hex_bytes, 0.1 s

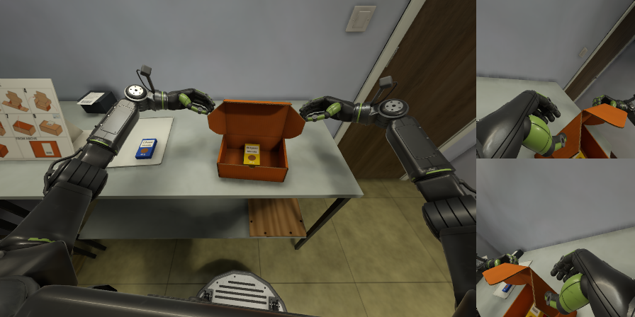R 228 333 488, -93 34 -14, -15 0 99, 29, tips 15 25 124, 21 69 125, 4 69 125, -12 70 122, -27 71 110. L -105 334 528, 87 34 -36, -38 0 -92, 29, tips 15 -25 124, 21 -69 125, 4 -69 125, -12 -69 121, -28 -71 109. Base. Head 6 49. Camera 1348, 0 75 66, 100 0 0

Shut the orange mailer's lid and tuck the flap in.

81982C84A8548037E6B198008008008008008008008008008008008008008008008217F98597C7803814B16800800800800800800800800800800800800800800800800800800800800
